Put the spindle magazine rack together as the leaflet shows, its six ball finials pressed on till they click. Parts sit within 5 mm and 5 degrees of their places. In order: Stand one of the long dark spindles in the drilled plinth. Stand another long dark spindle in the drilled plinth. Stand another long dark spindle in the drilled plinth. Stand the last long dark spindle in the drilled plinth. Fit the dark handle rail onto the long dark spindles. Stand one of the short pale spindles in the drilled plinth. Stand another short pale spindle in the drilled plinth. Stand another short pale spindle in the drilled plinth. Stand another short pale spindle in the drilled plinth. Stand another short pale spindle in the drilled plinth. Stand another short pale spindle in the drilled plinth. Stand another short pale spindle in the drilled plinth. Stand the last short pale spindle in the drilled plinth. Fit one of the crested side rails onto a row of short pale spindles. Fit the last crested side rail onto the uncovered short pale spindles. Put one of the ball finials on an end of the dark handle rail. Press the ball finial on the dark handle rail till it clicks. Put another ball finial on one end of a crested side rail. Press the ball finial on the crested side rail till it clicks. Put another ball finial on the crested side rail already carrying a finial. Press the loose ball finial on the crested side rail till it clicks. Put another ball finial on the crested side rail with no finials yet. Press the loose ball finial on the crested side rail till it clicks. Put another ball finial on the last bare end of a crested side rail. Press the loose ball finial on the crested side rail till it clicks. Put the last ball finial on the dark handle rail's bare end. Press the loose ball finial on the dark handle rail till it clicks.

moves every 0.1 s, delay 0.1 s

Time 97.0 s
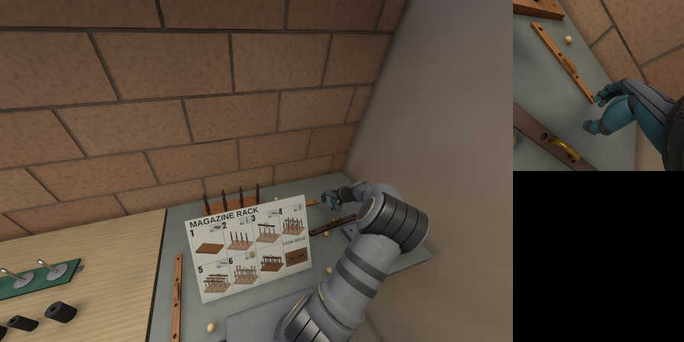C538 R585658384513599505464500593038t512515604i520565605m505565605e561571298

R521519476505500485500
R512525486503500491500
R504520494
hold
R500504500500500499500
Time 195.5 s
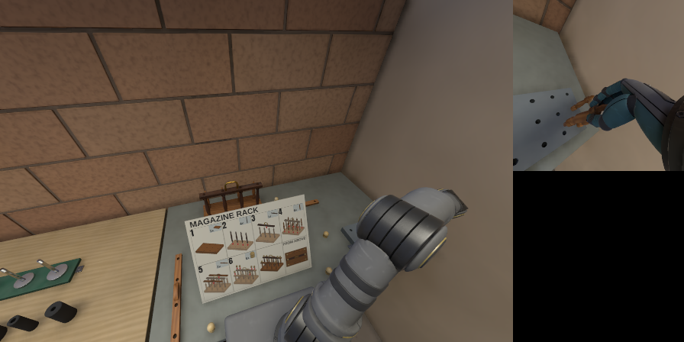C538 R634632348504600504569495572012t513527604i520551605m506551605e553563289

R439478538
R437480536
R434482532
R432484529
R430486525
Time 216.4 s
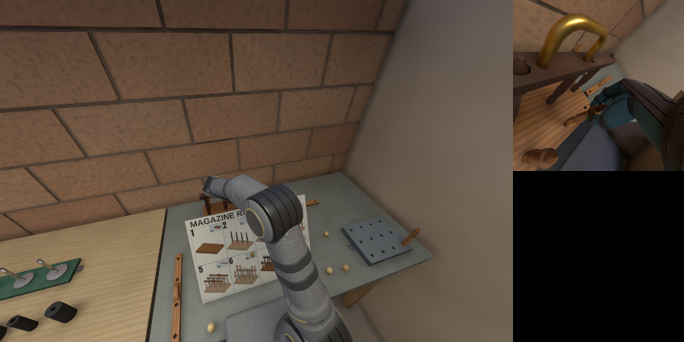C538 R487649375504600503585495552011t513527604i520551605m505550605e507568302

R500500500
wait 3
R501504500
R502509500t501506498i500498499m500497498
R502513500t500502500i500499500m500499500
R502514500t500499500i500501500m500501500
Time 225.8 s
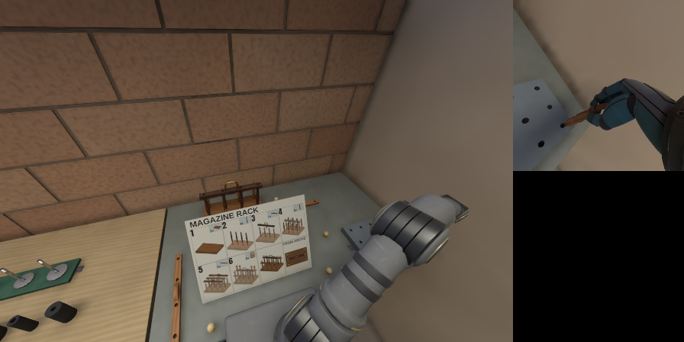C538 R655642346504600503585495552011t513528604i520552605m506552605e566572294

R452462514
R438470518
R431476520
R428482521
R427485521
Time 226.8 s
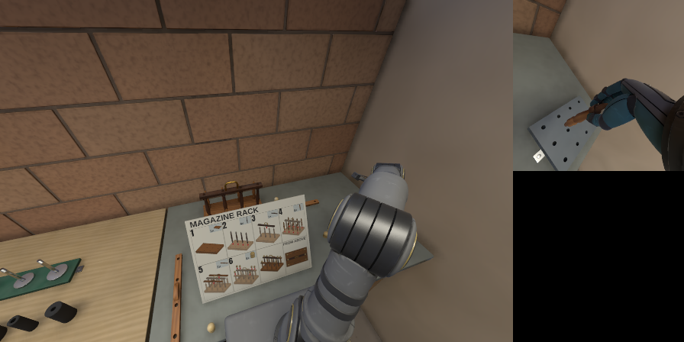C538 R609623359505600503585494552011t513528604i520552605m506552605e537557284

R426493519
R426493519
R426494518
R425495518
R425496518
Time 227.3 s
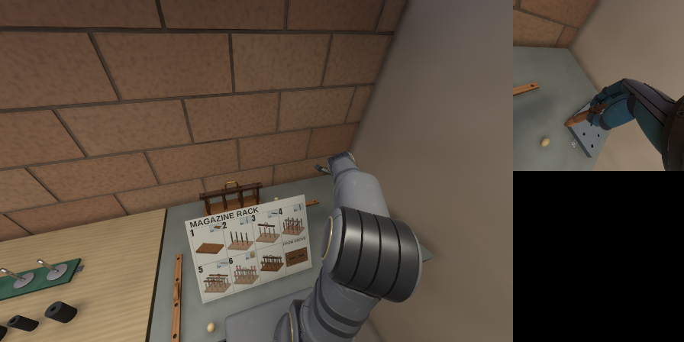C538 R580620367505600503585494552011t513528604i520552605m506552605e532555277

R425497517
R426499517
R426500516
R425503516
R425505515
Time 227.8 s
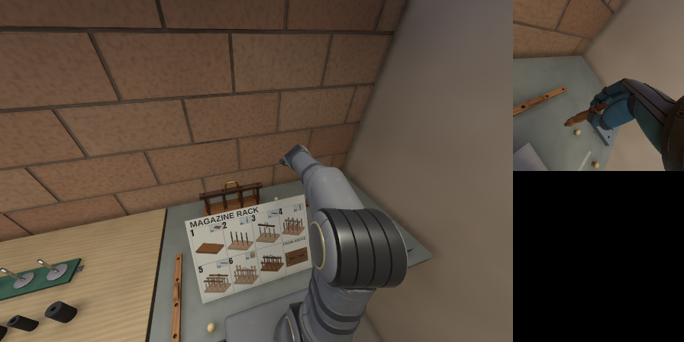C538 R550619373505600503585494552011t513528604i520552605m506552605e529556280

R425509513
R427515511e485509528
R429522509
R435531507
R444538506
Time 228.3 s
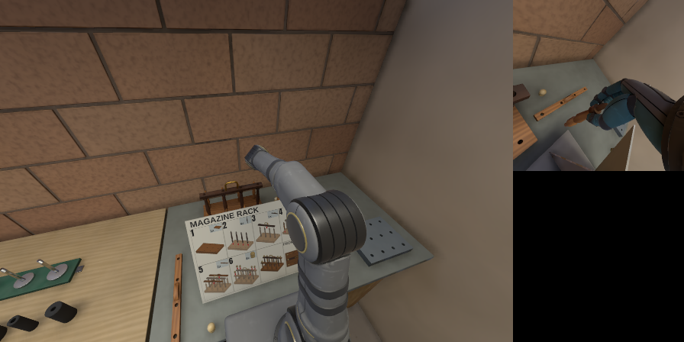C538 R521623378505600503585494552011t513528604i520552605m506552605e523558289

R461542503
R478542502
R492539500
R498535500
R500526500
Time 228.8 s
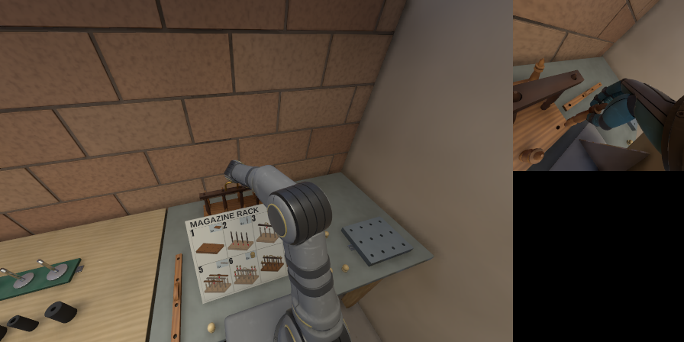C538 R506638380505600503585495552011t513528604i520552605m506552605e517563299

R501518500
R501509500
R501505500
hold
hold
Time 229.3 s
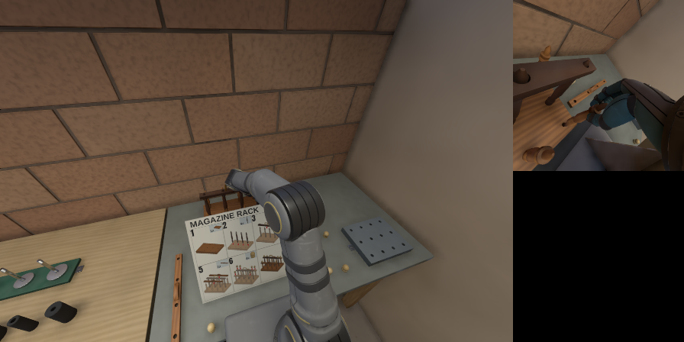C538 R506646380504600503585495552011t513528604i520552605m506552605e516565301

R501500501
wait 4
R501500500
hold
hold
R501501501
R501502502
R501505502
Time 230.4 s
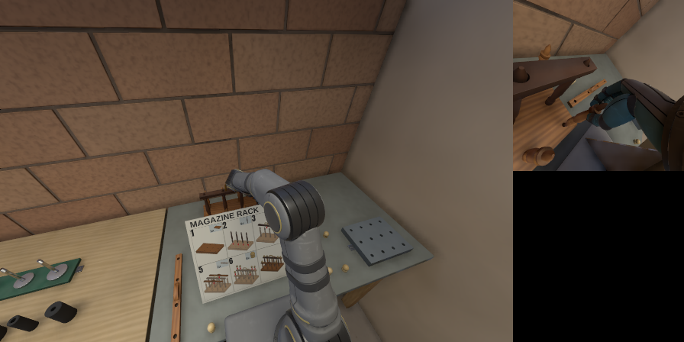C538 R506646380504600503585495552011t513528604i520552605m506552605e516565301

R501506501
R501508501
R501507500
R501506500
hold
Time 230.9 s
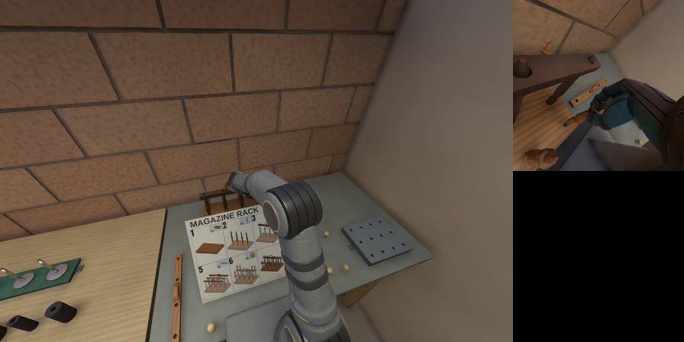C538 R506649380504600503585495552011t513528604i520552605m506552605e515566302

hold
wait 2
R500504500
R500509499t501505499m500498500
R500514499t500502500i500499500m500499500
R501514499t500499500i500501500m500501500
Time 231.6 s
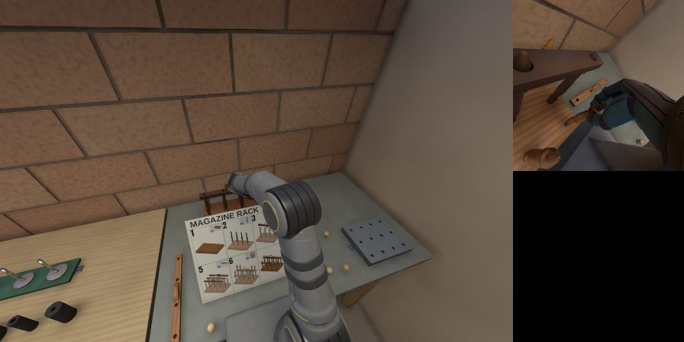C538 R506650380504600503585495552011t513528604i520552605m506552605e515566303

R501510499t500499500i500502500
Rt500498500i500502500m500502500
R501502500t500498500i500503500m500503500
Rt500495500i500505500m500506500
Rt500495500i500505500
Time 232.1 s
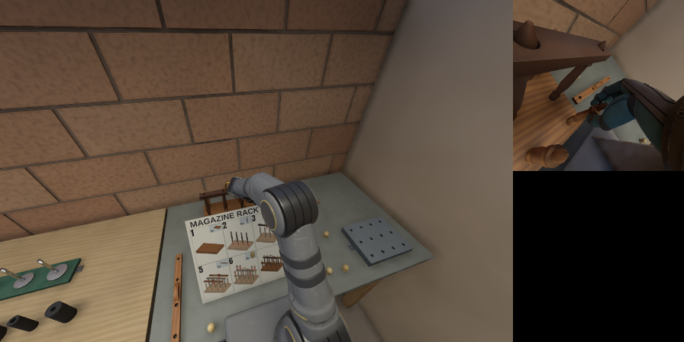C538 R506654380504600503585495552016t513526604i520555605m506554605e514567304

Rt500495500
hold
R500493500
R500482500
R500471501t500495500i499504500m500505500
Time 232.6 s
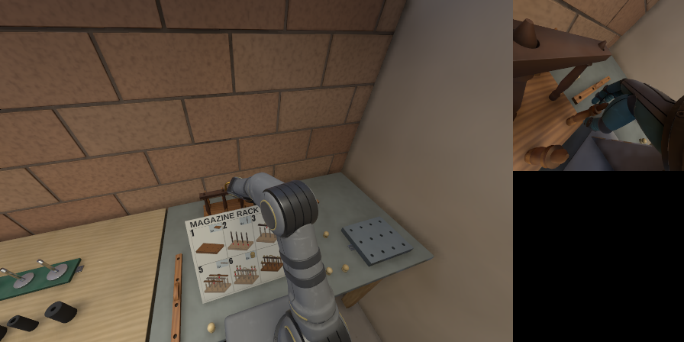C538 R506654380504600503585495552027t513520604i521560605m506559605e514567304

R501463501
R495457501
R486450501499501500500i500502500
R473446502499502501500
R461445504
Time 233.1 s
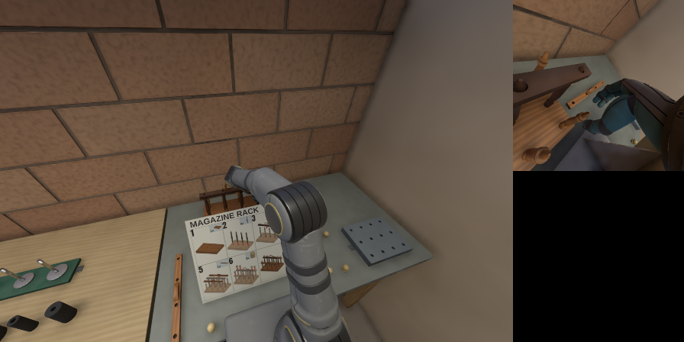C538 R505640380504600503585495552036t513515604i520564605m506564605e516564299

R453446503499502502500
R447449501499503502500
R445452494498503502500
R446457483498503502500
R449463469499503502500
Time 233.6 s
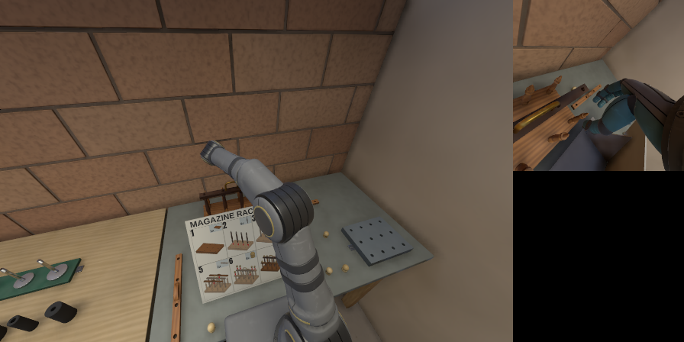C538 R487619380502600501587497549036t513515604i520564605m506564605e510567301

R455470455499503502500
R462478444499503502500
R469485436498504502500
R474491432498504503500e506485474
R477497429498504503500e509485474
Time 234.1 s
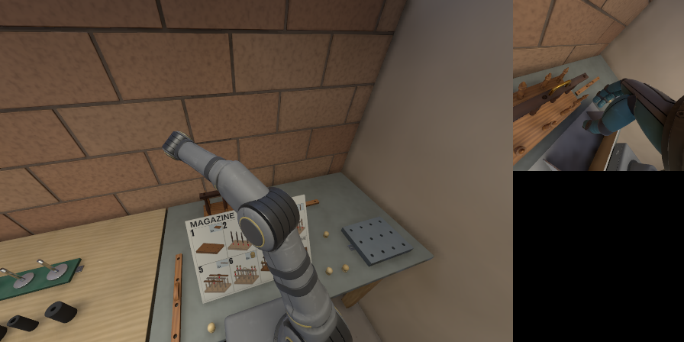C538 R469608364500600500589500545036t513515604i520564605m506564605e505566297

R478502430499504502500
R477508430499504502500
R474515433498504502500
R471523437498504503500
R468531443
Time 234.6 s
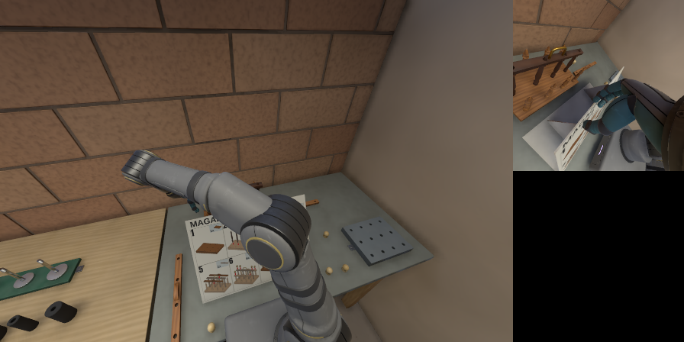C538 R459609336496600499591504540036t513515604i520564605m506564605e507561287

R465538449498503503500
R463545456498503502500
R463551463498504503500
R464556470
R466560474499504503500
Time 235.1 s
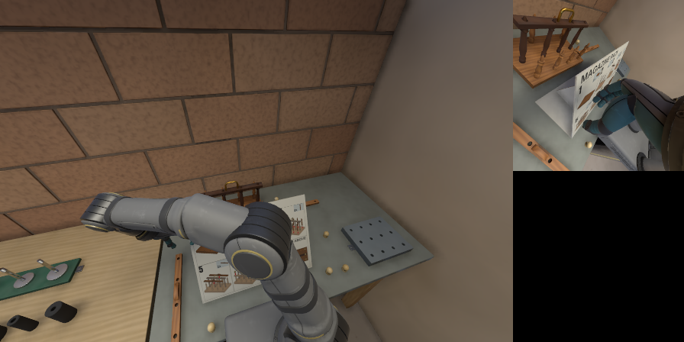C538 R445624316493600497593507536036t513515604i520564605m506564605e500564286

R470563478
R474566482499503503500
R481568486499503502500
R487569490499503502500
R492564493499502502500e479526509
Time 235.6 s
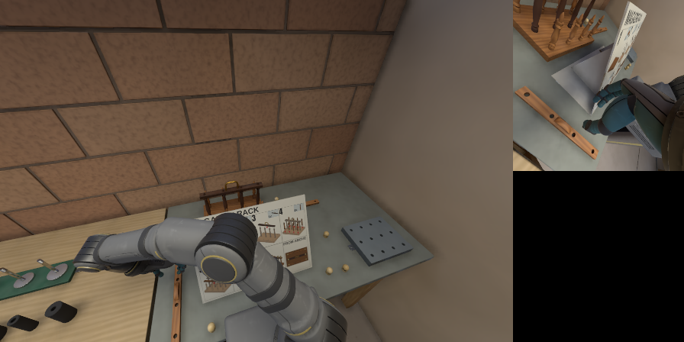C538 R433649307490599497594510532036t513515604i520564605m506564605e487574289

R496553497
R499537499
R500520500
hold
R501502501
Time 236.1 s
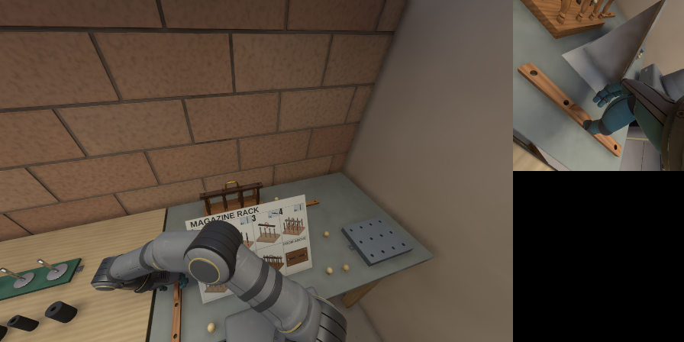C538 R430669305489599496595512530036t513515604i520564605m506564605e481583291

R501500501
hold
R501501500
R500510500
R500520500
R500528500
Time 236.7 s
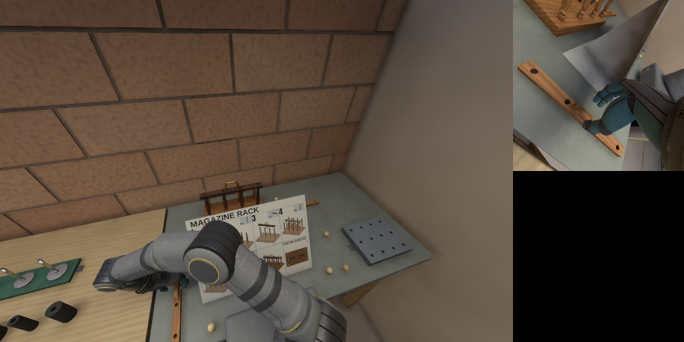C538 R430670305488599496595512530036t513515604i520564605m506564605e480583291

R500529500t500503500i500497500m500497500
R501523500i500498500m500499500
R501515501t500508499i500496499m500496499
Rt500499500i500499500m500499500
Rt500504499i500497499m500497499
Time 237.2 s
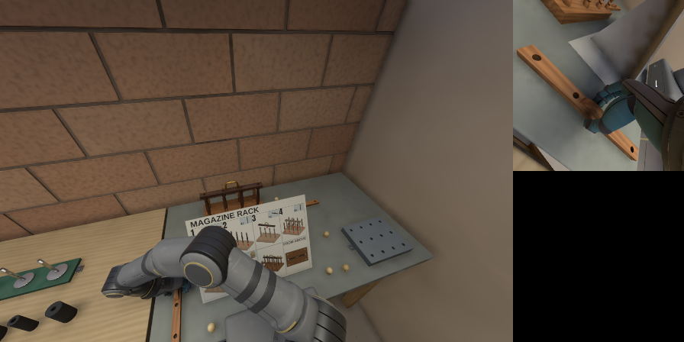C538 R430680305489599496595512530031t513519604i520562605m506562605e477588292

Rt500499500i500499500m500499500
Rt500503500i500499500m500499500
Rt500499501m500499501
Rt500502501i500496501m500496501
Rt500503500i500496500m500495500
Rt500504500i500495500m500494500
Rt500499500i500494500m500497500
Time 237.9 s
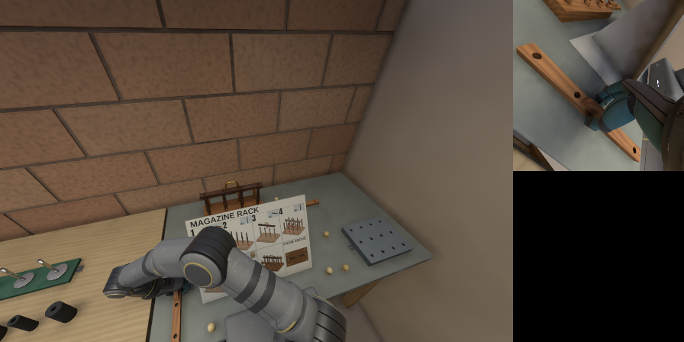C538 R430681305489599496595512530023t513521604i520557606m506557606e477588292

Rt500501500i500499500
Rt500508498i500498499m499497498
Rt501516496i499496498m499494497
Rt501518495i499493498m499493497
Rt501516495
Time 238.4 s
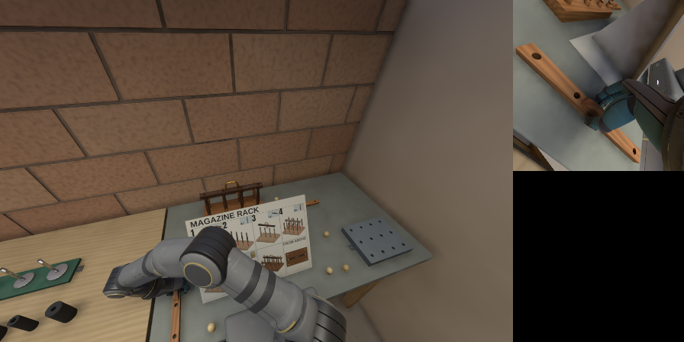C538 R430681305489599496595512530020t513522604i520555605m505555605e477588292

Ri499492498m500492497
hold
Rt501515496
hold
hold
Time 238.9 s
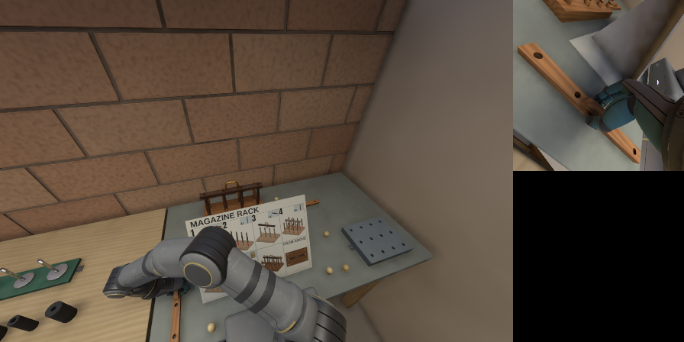C538 R430681305489599496595512530019t513523604i520555605m505555605e477588292

R501488500
R501475501
R502458503500496500500
R504446506500492500500
R506436509500487500500
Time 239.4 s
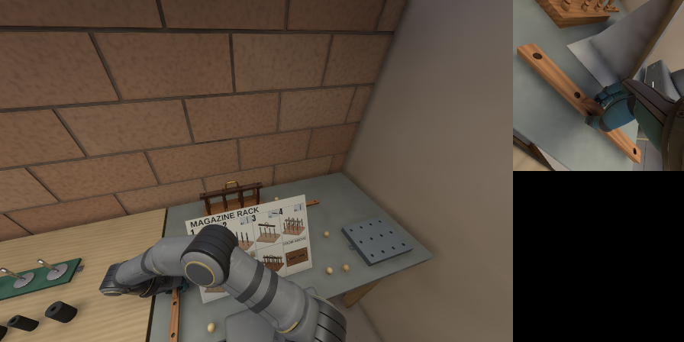C538 R430675305488599496594512531019t513523604i520555605m505555605e479585291

R508430512500484500500e529467495
R509427514500482500500e531467494
R510425515500480500500e532470493
R510425516500478500500e532471491
R511425517500476499500
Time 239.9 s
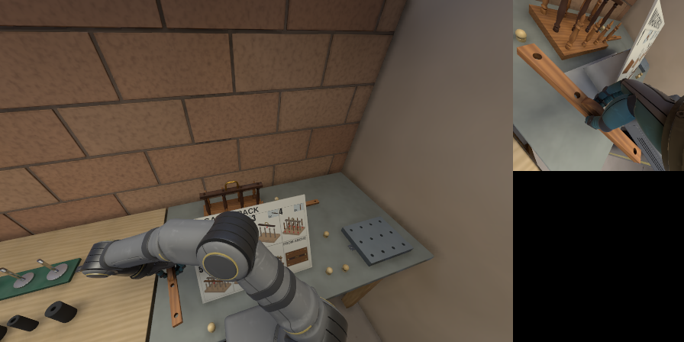C538 R432648309489599494586513550019t513523604i520555605m505555605e490572289

R513427521500476499500
R515429525500475500500
R519434532500475500500
R522439539500474500500
R526448548501474500500
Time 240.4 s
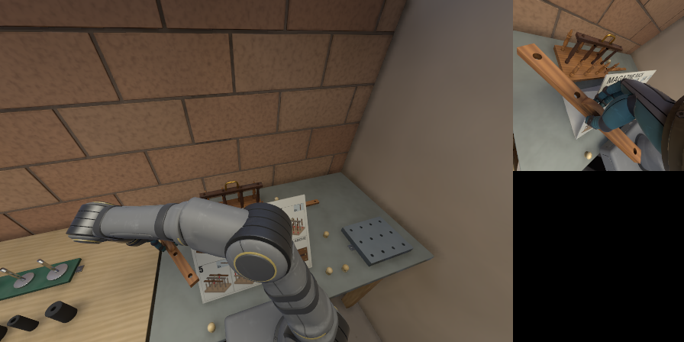C538 R437620318492599490565513575019t513523604i520555605m505555605e503563285

R530458554501473500500
R534470560501473500500
R536481564500473499500
R536491567500474499500
R535499569500474500500
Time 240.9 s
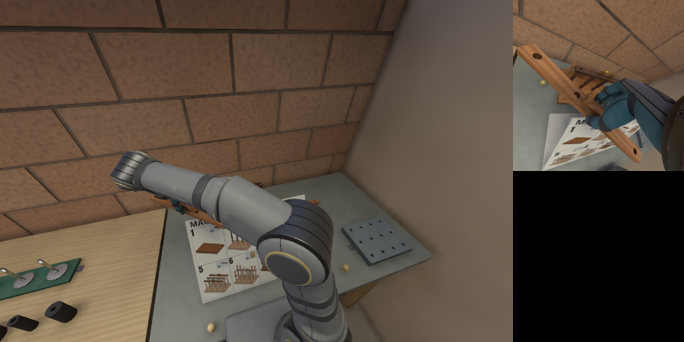C538 R449604338496599488534512593019t513523604i520555605m505555605e514558282

R533505570501475500500
R531510570501475500500
R527516571501477500500
R523522570500477500500
R519528570500479500500
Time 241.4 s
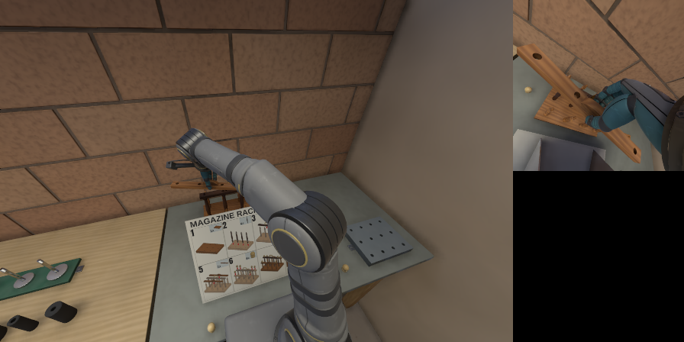C538 R461606365500599487501513599019t513523604i520555605m505555605e517559288

R514533568501480500500
R511538566501483501500
R508543563501487501500
R506549557500492501500
R504552549500496500500
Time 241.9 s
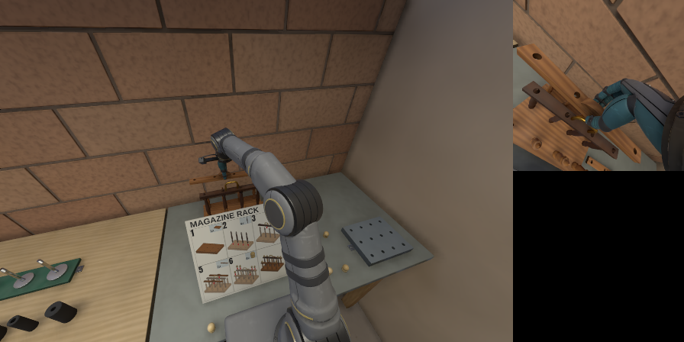C538 R467618392503599488476512596019t513523604i520555605m505555605e516568306

R502551534
R501545520
R500532508
R500520502
R500510500
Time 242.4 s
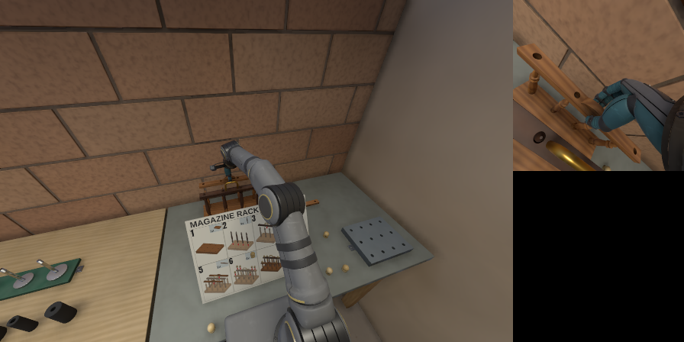C538 R468637405504599488473512595019t513523604i520555605m505555605e514580318

R500505500
hold
hold
hold
hold
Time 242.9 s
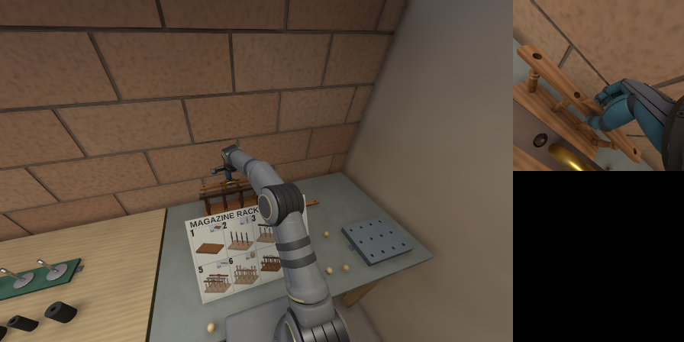C538 R468640405504599488473512595019t513523604i520555605m505555605e514580318

R501503501501499501500
R502507502501498502500
R502511502
R502513501
R501514500
R501514500
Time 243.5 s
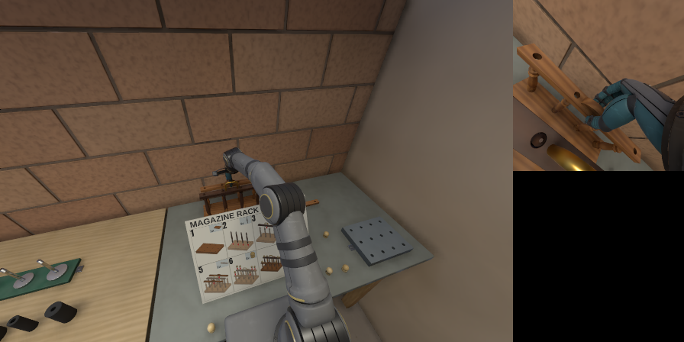C538 R468643406502599489471511595019t513523604i520555605m505555605e514581319

R501514500
R500513500
R500509500
R500505500
hold
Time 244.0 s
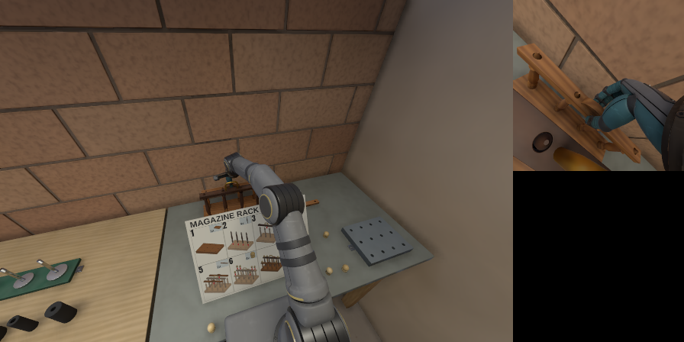C538 R468648406502599489471511595019t513523604i520555605m505555605e514582319

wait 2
Rt500508498i499496499m500496499
Rt500499500i500499500m500499500
Ri500501500m500501500
Rt500499500i500502500m500502500
Rt500499500i500503500m500503500
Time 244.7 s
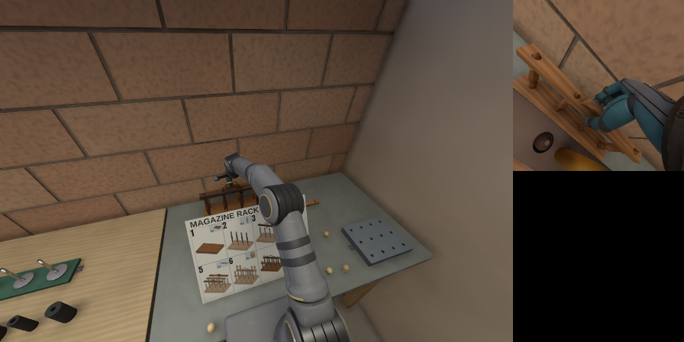C538 R468649406502599489471511595022t513521604i520556605m505556606e514582319

Rt500498500i500503500m500503500
Rt500495500i500505500m500505500
Rt500496500
hold
hold
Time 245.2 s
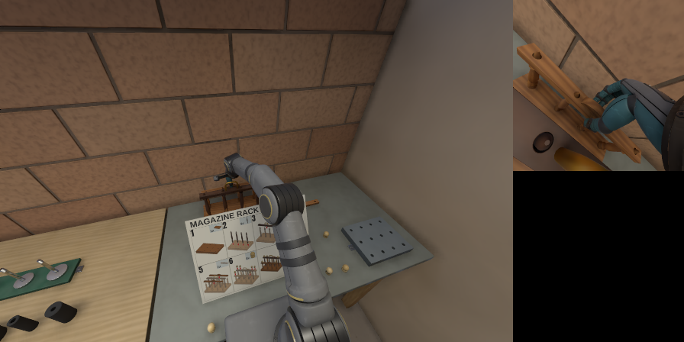C538 R468649406502599489471511595031t513517604i520561605m505561606e514582319

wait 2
R501488500
R502475500t500498500i500502500m500502500
R508462500
R517456499e515487493
R534455498500500501500e524481489
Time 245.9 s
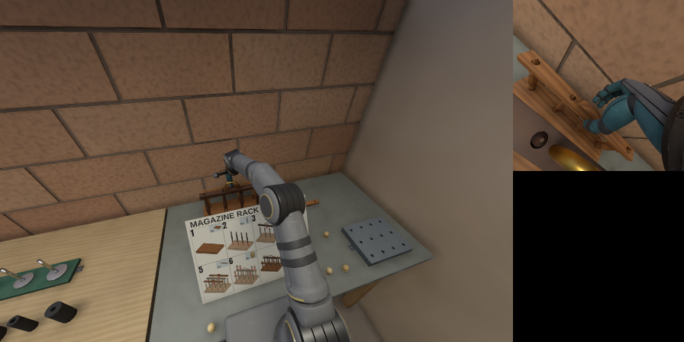C538 R469643406502599489471511595036t513516604i520564605m506564606e515580318

R551459497500500502500
R563469497501500503500
R570481496501500504500
R574494497501501504500
R575505497501501504500
